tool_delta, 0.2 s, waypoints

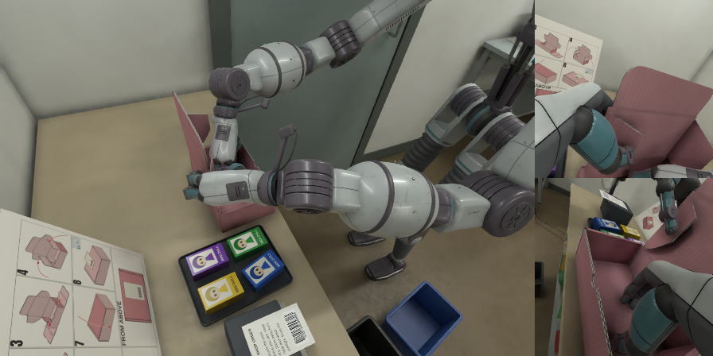R -71 651 580, 0 100 0, -19 0 -98, 56, tips 21 20 153, 30 96 154, 6 96 154. L -94 508 451, -38 59 71, 89 2 45, 26, tips 21 -36 152, 30 -82 154, 6 -83 154. Base. Camera 1474, 5 75 66, 100 -7 0

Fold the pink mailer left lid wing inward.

R501501508498500500485t500505500i500500500m499500500 L499498501500500500492t501494499i500504499m500502500 B500500500
